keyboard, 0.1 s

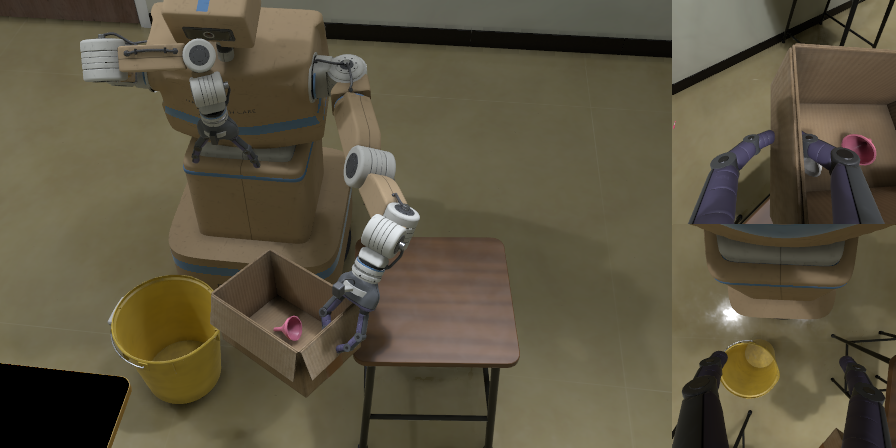R -299 1242 1348, 2 99 12, 99 0 -14, 126, tips 0 -74 146, 0 74 147. L -43 1272 853, -42 77 -48, -75 0 66, 15, tips 0 15 146, 0 -17 146. Camera 1872, -2 74 68, 100 3 0

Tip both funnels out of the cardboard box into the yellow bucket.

L> a23 k2 e2 l1 x14
